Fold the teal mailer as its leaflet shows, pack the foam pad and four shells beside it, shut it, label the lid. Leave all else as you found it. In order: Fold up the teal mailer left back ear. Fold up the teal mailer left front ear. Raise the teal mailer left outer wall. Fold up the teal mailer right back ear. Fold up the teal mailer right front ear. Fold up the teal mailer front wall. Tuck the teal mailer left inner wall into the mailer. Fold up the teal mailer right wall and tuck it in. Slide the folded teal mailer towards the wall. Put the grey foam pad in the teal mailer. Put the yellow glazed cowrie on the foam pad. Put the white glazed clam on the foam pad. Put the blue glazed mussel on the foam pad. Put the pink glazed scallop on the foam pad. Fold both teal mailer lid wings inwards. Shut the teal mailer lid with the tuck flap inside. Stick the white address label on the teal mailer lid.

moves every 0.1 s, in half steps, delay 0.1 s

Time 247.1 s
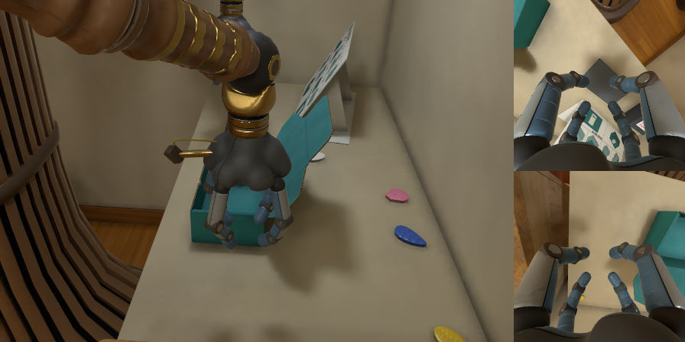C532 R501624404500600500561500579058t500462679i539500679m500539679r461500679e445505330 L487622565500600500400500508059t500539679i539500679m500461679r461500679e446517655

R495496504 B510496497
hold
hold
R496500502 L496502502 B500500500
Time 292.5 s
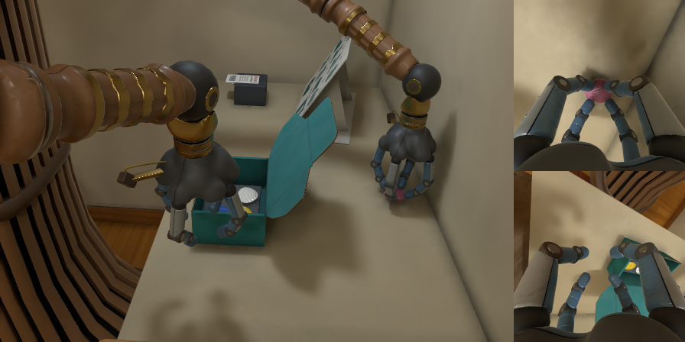C532 R479633418501597523538478590061t500460679i540500679m500541679r460500679e425529320 L593664499500600500559500580036t500527678i528501678m499471678r471500678e515548554

Re502500501 L485444502500498500500
L489460503
hold
hold
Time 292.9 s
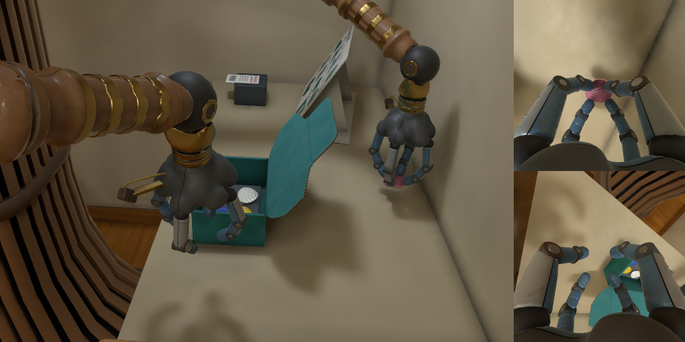C532 R479634417501597525529476593061t500460679i540500679m500541679r460500679e424527319 L590654499500600500559499581036t500527678i528501678m499471678r471500677e517540560

hold
R499498502
hold
R498498503
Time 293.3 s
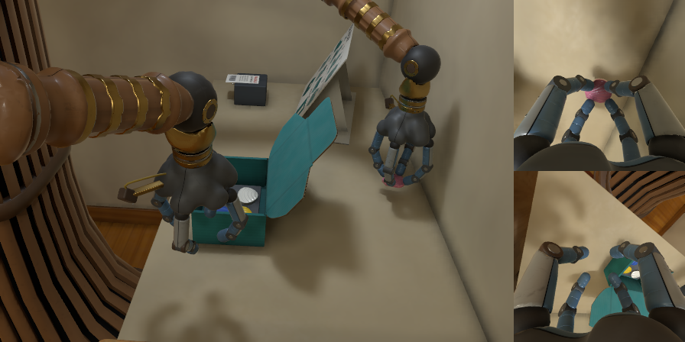C532 R479634417501597525529476593061t500460679i540500679m500541679r460500679e424527319 L590655499500600500559500581036t500527678i528501678m499471678r471500677e517541560

hold
hold
hold
L490474513500502500500
L480448525e502462539
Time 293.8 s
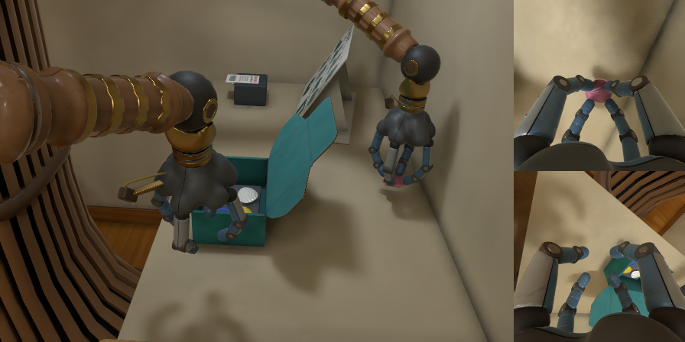C532 R479634417501597525529476593061t500460679i540500679m500541679r460500679e424527319 L590655499500600500559500581036t500527678i528501678m499471678r471500677e516541560

L467426548499502502500e500442566
L450416563500504504500e489436587
L439412573499504506500e484434593
L432414571499504506500e476434590
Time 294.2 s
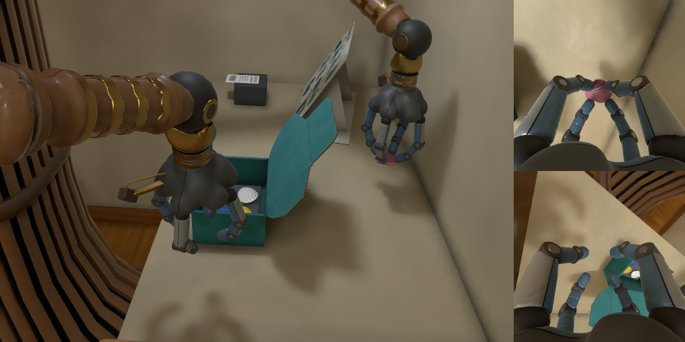C532 R479634417501597525529476593061t500460679i540500679m500541679r460500679e424528319 L583641507499600500561500580036t500527678i528501678m499471678r471500677e516528576

L426418568500504507500e470438585
L422420563500504507500e464436579
L414426558499504509500e460442574
L408426552499504509500e458446570
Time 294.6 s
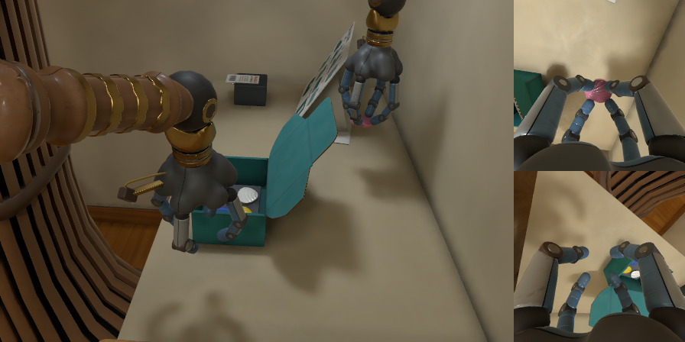C532 R479634417501597525529476593061t500460679i540500679m500541679r460500679e424528319 L568623522497600500563502578036t500527678i528501678m499471678r471500677e508512596

L399432540499504509500e458450561
R498500503 L392442528499506509500e460454551
L385454508501506510500e467460536
L381468489500506512500e478472522
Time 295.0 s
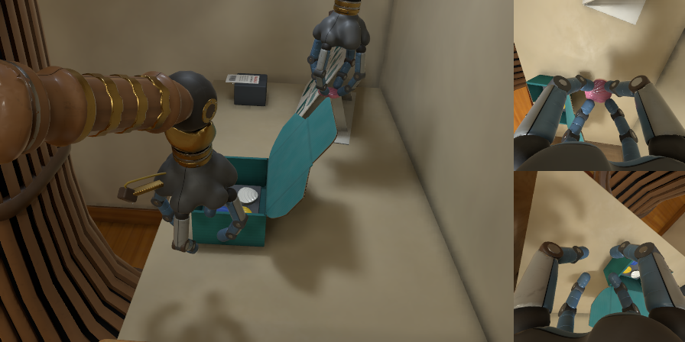C532 R479634417501597525529476593061t500460679i540500679m500541679r460500679e424528319 L546608530493600500565505575036t500527678i528501678m499471678r471500677e498499611

L381488468500506512500e493484503
L386504452499506509500e509496485
L395520439499506509500e526512469
L402532429499504509500e538526457
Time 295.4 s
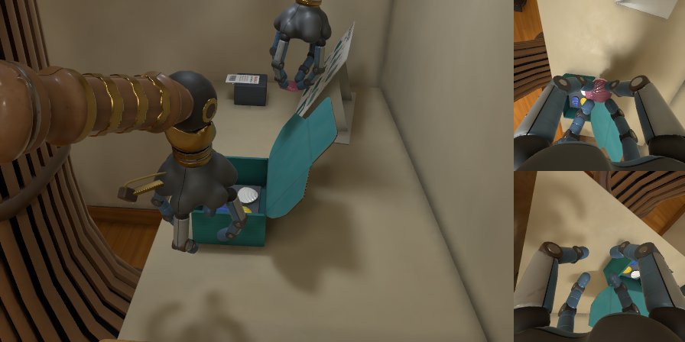C532 R479634417501597525529476593061t500460679i540500679m500541679r460500679e424528319 L521605524487599500568509573036t500527678i528501678m499471678r471500677e495494613

L410544425500504507500e547538442
L417552422499504506500e550550429
L425558420500504504500e550554425
L433566422498504503500e547560418
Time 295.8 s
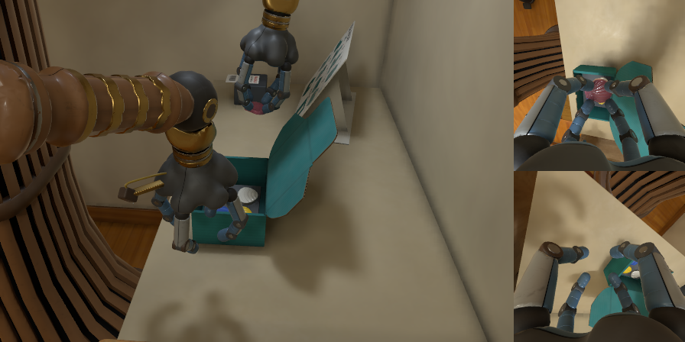C532 R479634417501597525529476593061t500460679i540500679m500541679r460500679e424528319 L502615507483598501570512570036t500527678i528501678m499471678r471500677e505500600

L441574427497504505500e540570422
L451582438498504508500e532580428
L470588461499502518500e518590455
L488588486501500526500e505598480
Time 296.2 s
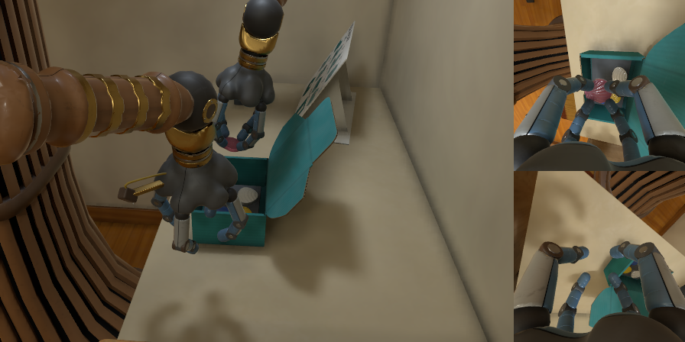C532 R479634417501597525529476593061t500460679i540500679m500541679r460500679e424527319 L489631491478598501572515568036t500527678i528501678m499471678r471500677e514515583

L497580501500500523500e498586492
L499570502500500516500e496570491
L499564502498498508500e495554492
L497556501
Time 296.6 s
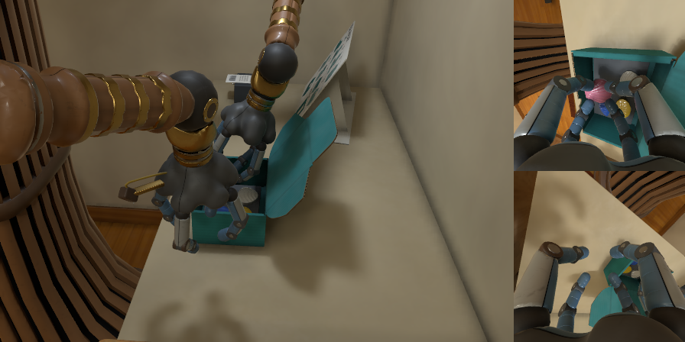C532 R479634417501597525529476593061t500460679i540500679m500541679r460500679e424528319 L487649489462592502568527568036t500527678i528501678m499471678r471500677e514534579

L497542501
L499530502501500498500
L499516502
hold
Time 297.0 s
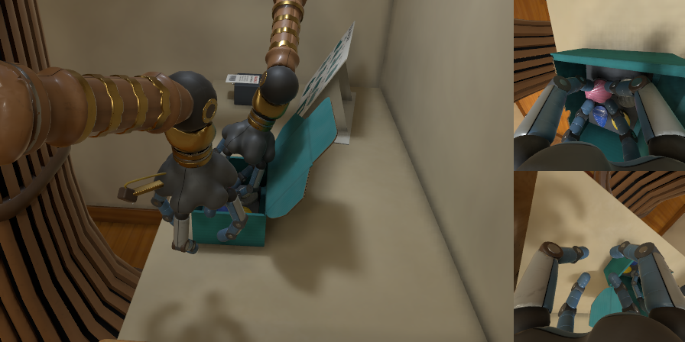C532 R479634417501597525529476593061t500460679i540500679m500541679r460500679e424528319 L486659489460592502567528568036t500527678i528501678m499471678r471500677e513541577

hold
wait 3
L500500504
hold
hold
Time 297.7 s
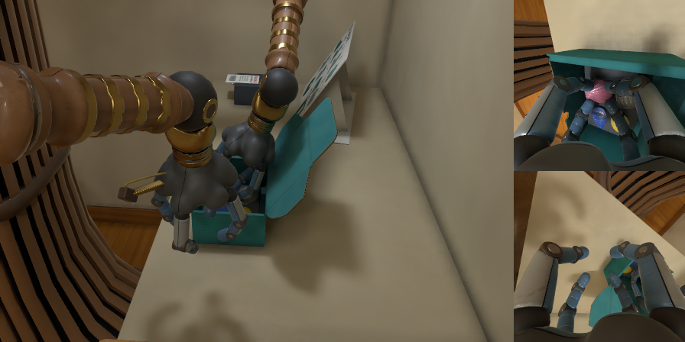C532 R479634417501597525529476593061t500460679i540500679m500541679r460500679e424528319 L487660489461592502567527569036t500526678i528501678m499471678r471500677e513542577

hold
Lt500494497i489499495m501511495r510500496
Lt500502499i498499497m501502497r502500498
Lt500510501i508499500m501493500r492500501
Lt500513502i512499501m501489501r489500502
Lt500512502i512499502m501488502r488500502
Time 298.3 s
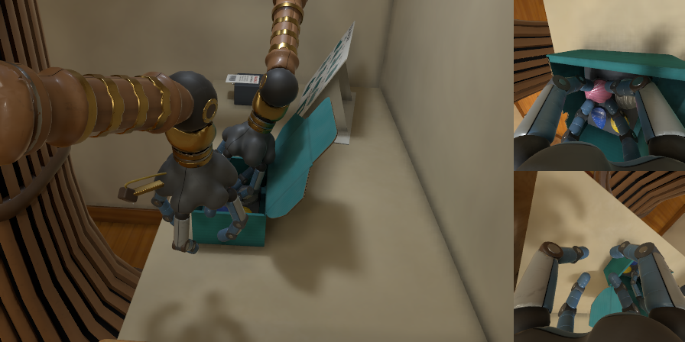C532 R479634417501597525529476593061t500460679i540500679m500541679r460500679e424528319 L487660489461592502567527569039t500529677i529501677m499471677r471500677e513542577

Li507500501m501493501r494500501
Lt500502500
hold
hold
hold
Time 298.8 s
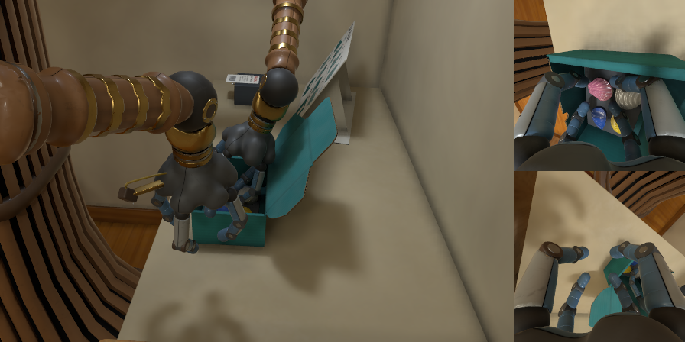C532 R479634417501597525529476593061t500460679i540500679m500541679r460500679e424528319 L487660489461592502567527569061t500540679i540500679m500460679r460500679e513542577

L499488502
L499472502
R498496499 L499450502e505464508
R501494494 L497428501499500497500e506444509
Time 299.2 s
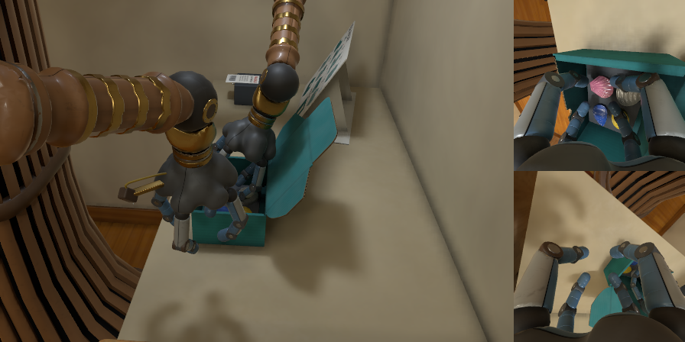C532 R479634417501597525529476593061t500460679i540500679m500541679r460500679e424528319 L487656489461592502567527569061t500540679i540500679m500460679r460500679e513540578

R507492485 L496410502499500486500
R510490480 L495398504498498468500
R512488477 L496406511495484462500
R513486475 L497426524488466465500
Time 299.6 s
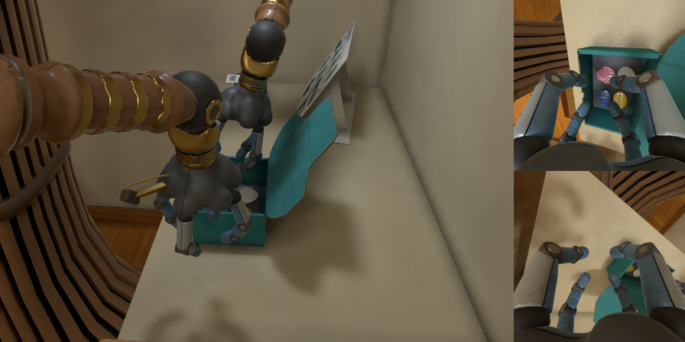C532 R481632413501597525529476593061t500460679i540500679m500541679r460500679e423525319 L487636489477597500570517570061t500540679i540500679m500460679r460500679e514523581

R511488478 L497448528484460472500e473452568
R508490486 L497464524486466480500
R505494491 L498478515491478488500
R500498496 L499492506
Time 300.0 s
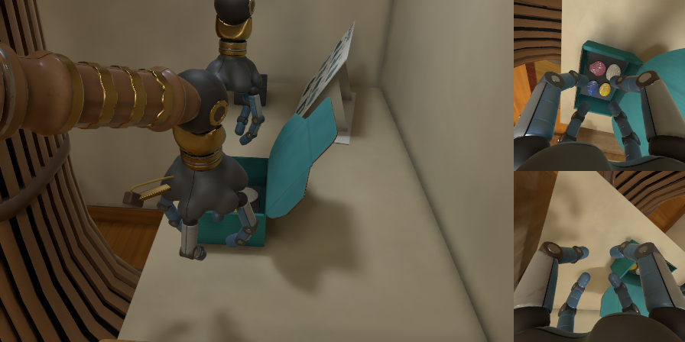C532 R484630409501597525529476593061t500460679i540500679m500541679r460500679e420521318 L488626494498599487552512585061t500540679i540500679m500460679r460500679e509511593

hold
L499500502500500500500
hold
hold
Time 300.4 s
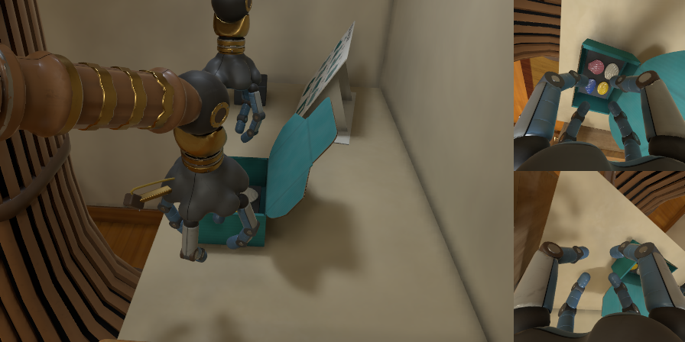C532 R484630408501597525529476593061t500460679i540500679m500541679r460500679e420521318 L488625494500599486550512586061t500540679i540500679m500460679r460500679e509511596

hold
hold
L496502502
hold
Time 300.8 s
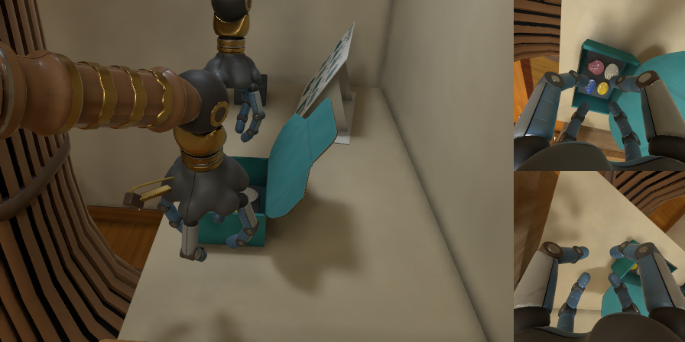C532 R484630408501597525529476593061t500460679i540500679m500541679r460500679e420521318 L488625494500599486550512586061t500540679i540500679m500460679r460500679e508511596

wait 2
Lt500496500i499500501m499501501r500500501
Lt500480501i500498505m499503504r501499505
Lt500456495i501497509m499506508r499498509
Lt500440483i492495509m499507509r508497509
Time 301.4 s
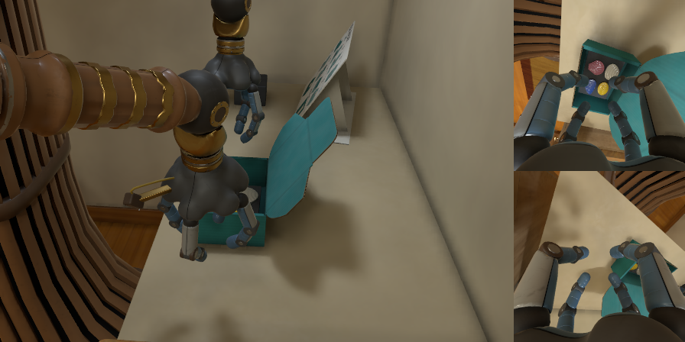C532 R484630408501597525529476593061t500460679i540500679m500541679r460500679e420521318 L488626494500599486550512586055t500535680i541500680m500460680r460500681e508511596

Lt500451480r509497505
Lm500506502
Lt500490492i494499500m500506500r506499500
Lt500498499i496500499m500506498r504500499
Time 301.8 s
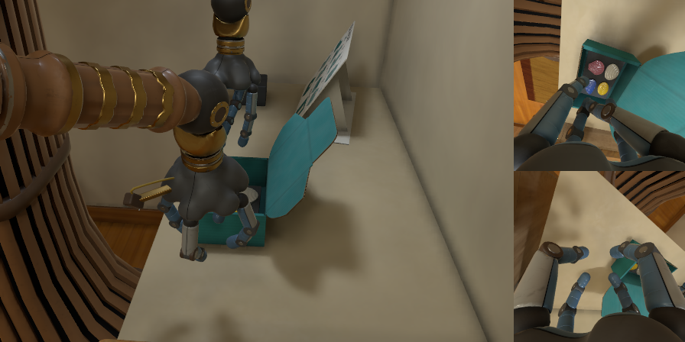C532 R484630408501597525529476593061t500460679i540500679m500541679r460500679e420521318 L488626494500599486550512586000t500475662i535495690m499465689r466497689e508511596

Lt500503503i490502490m500508490r514501489
Lt500516512i494504470m501507470r506502471
Lt500523515i499504452m501503452r496503452
Li512503454m501497452r487502458
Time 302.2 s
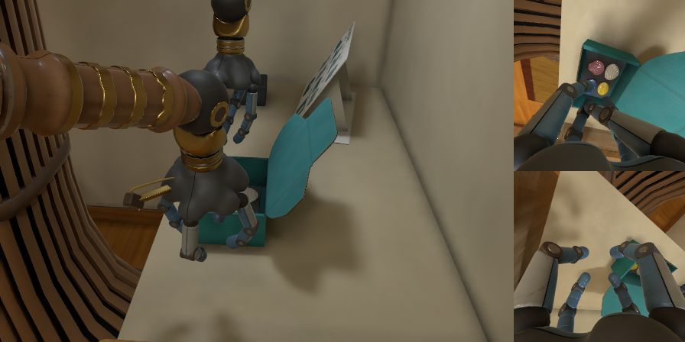C532 R484630408501597525529476593061t500460679i540500679m500541679r460500679e420521318 L488626494500599486550512586000t500475663i522497679m499471681r481498678e508511596

Lt500521513m501504461
Lm500494489r493501492
Lt500505502i505500497m500495496r495501496
Lr497500496
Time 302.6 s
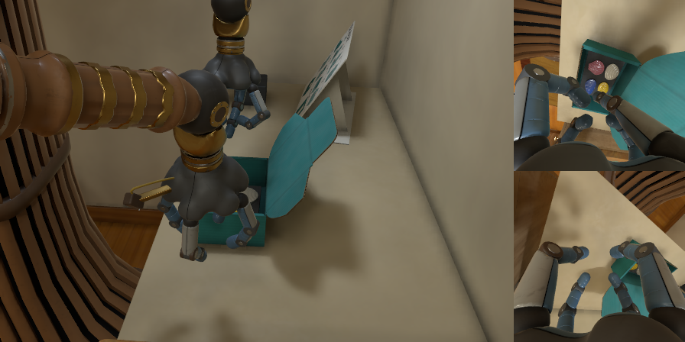C532 R484630408501597525529476593061t500460679i540500679m500541679r460500679e420521318 L488626494500599486550512586007t500496676i532500633m500469634r469500637e508511596

Rt500504500i499501501m500499501r501500501 Lr498500496
Rt500521500i500502505m500500505r500501505
Rt500545495i501503510m500497509r499502509
Rt500559483i492504509m500498510r508503509
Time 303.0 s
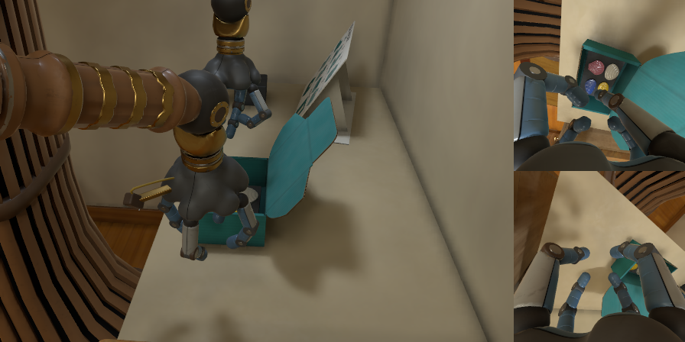C532 R484630408501597525529476593056t500465680i541500680m500541680r459500680e420521318 L488626494500599486550512586014t500500678i535500632m500466632r466500632e508511596

Rt500551478i490504505m499491505r510503506
Rt500527484m499492501r509502501
Rt500510493i494501500m500494500r506501500
Rt500501500i496500499m500497499r504500499
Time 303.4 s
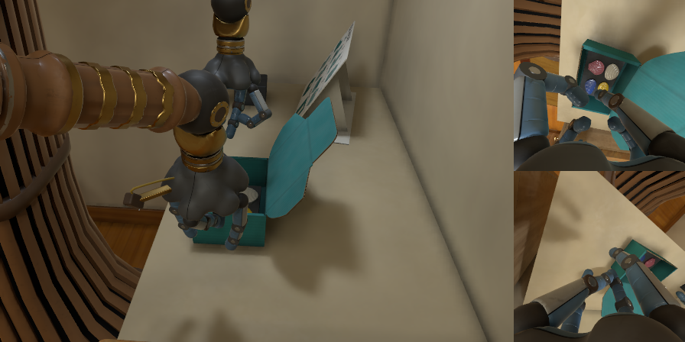C532 R484630408501597525529476593000t500527661i534505689m499536690r465503690e420521318 L488626494500599486550512586014t500500678i535500632m500466632r466500632e508511596

Rt500493505i494498491m500493491r506499491
Rt500487509i494496471m501492471r506498471
Rt500477516i503496451m501499451r498497451
Rt500480513i509497457m501504455r491497457
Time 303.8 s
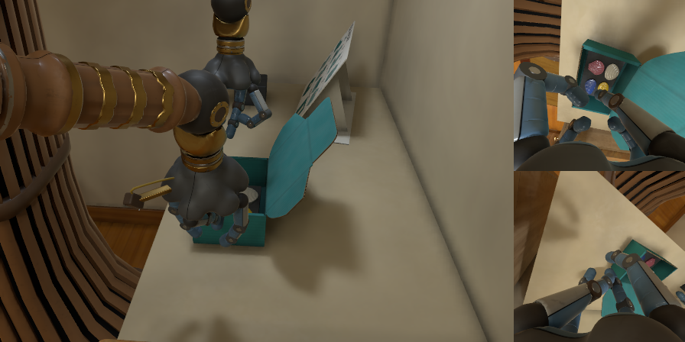C532 R484630408501597525529476593000t500524663i523503679m499528681r477503680e420521318 L488626494500599486550512586014t500500678i535500632m500466632r466500632e508511596

Rt500480513i511498474m501496461
Rt500490505i507499492m500503484r493500492
Rt500493503i505500496m500504494r495500496
Rt500495503i502500496m500503498r497500496
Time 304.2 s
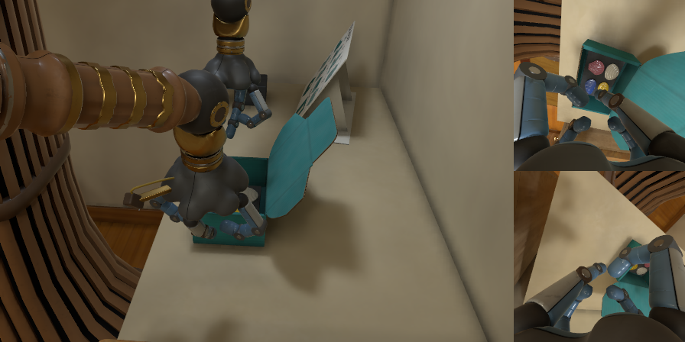C532 R484630408501597525529476593007t500505675i532500636m500531634r468500637e420521318 L488626494500599486550512586014t500500678i535500632m500466632r466500632e508511596

Rt500497502m500501499r498500496 B497501504
B489502516
Rr500500499 B478503532
B468505546
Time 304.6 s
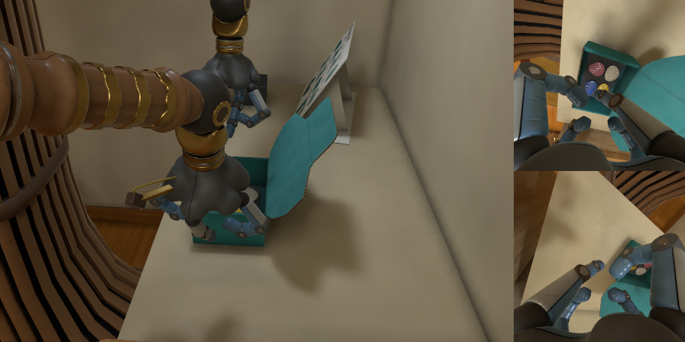C532 R484631410500597525527476593015t500500679i534500632m500534632r466500632e421521320 L486626496499599486548512587014t500500678i535500632m500466632r466500632e504511599

L491496506 B460506557
B455507564
B453506567
B455506565
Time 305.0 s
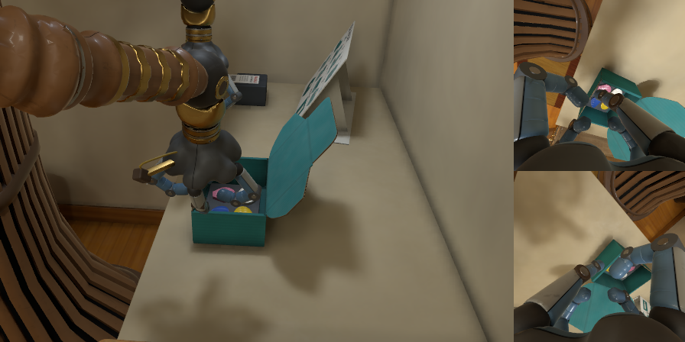C532 R478630431497597524511476596015t500500679i534500632m500534632r466500632e433521331 L466626517502599486533512593014t500500678i535500632m500466632r466500632e468511620

B460505559
B468505547
B478503533
B489502517
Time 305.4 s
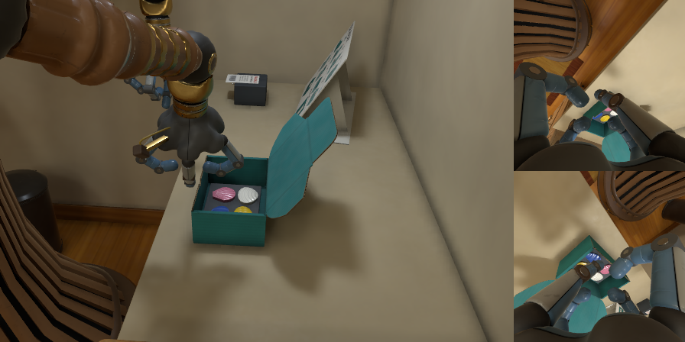C532 R470630451493597523494476597015t500500679i534500632m500534632r466500632e443521344 L443625533505599487517512598015t500500678i535500632m500466632r466500632e426511635

hold
hold
hold
hold
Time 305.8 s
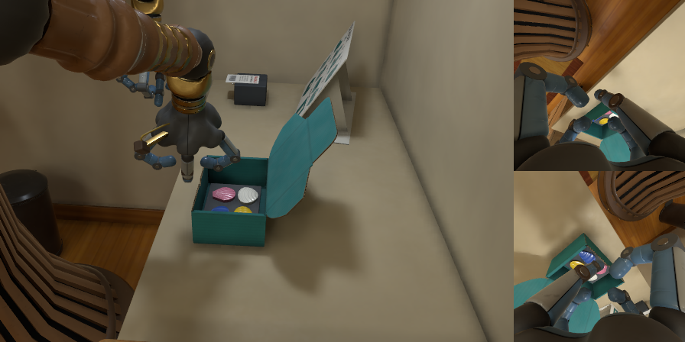C532 R469631454492597523492476597015t500500679i534500632m500534632r466500632e445521347 L440626535505599487513512598015t500500678i535500632m500466632r466500632e419511637

hold
hold
hold
hold
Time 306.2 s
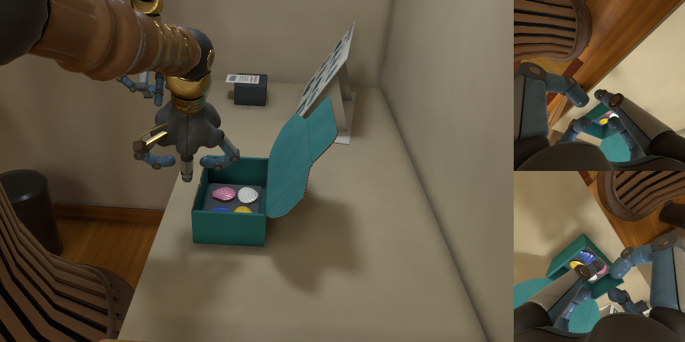C532 R468630454492597523492476597015t500500679i534500632m500534632r466500632e444521347 L439626535505599487514512598015t500500678i535500632m500466632r466500632e419511637

R523522470512510496500 L551504500498508503500
R545544441525518494500 L603508499494516506500
R553556432529520494500 L622510495493518508500
R552560445525518494500 L624510496493518508500e533522469
